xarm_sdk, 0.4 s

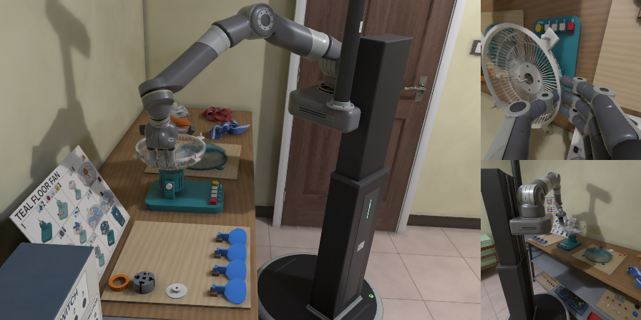R 281 614 217, 28 -29 -91, -66 63 -40, 0, tips 0 -13 175, 30 7 177, 0 10 178, -30 7 177. Base. Camera -748 1331 805, 63 -65 -42, -70 -71 6
arm.set_servo_cartesian([280.9, 614.1, 217.3, -156.2, -0.9, -134.0])
arm.set_gripper_position(0)
arm.move_thumb(0.0, -13.2, 175.0)
arm.move_index(30.3, 7.0, 176.6)
arm.move_middle(0.0, 9.9, 178.0)
arm.move_ring(-30.3, 6.5, 176.8)
base.move(0.0, 0.0, 0.0)

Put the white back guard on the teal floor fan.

arm.set_servo_cartesian([281.0, 614.6, 204.7, -156.2, -0.7, -133.9])
arm.move_thumb(0.0, 8.3, 163.8)
arm.move_index(30.3, -1.9, 173.2)
arm.move_middle(0.0, -6.1, 171.0)
arm.move_ring(-30.3, -2.0, 173.3)
